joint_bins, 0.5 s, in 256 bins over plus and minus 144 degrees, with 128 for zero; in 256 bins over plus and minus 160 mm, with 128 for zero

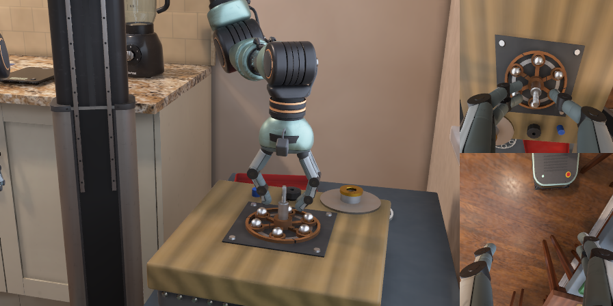R joints 13 -8 98 -8 -111 -91, 478 -197 206, 0 0 -100, 0 100 0, 126, tips 0 -75 146, 12 74 147, -12 74 147. L joints 17 16 82 15 -99 65, 507 346 156, 0 0 -100, -39 -92 0, 42, tips 0 29 145, 12 -30 147, -12 -29 147. Torso joints 886. Base. Camera 1406 94 561, -93 16 -33, 17 99 1

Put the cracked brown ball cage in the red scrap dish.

128 128 128 128 128 128 255 128 128 128 128 128 128 128 128 128 128 127 124 127 132 126 70 128 128 127 128 129 128 128 128 128 128 128 128 128
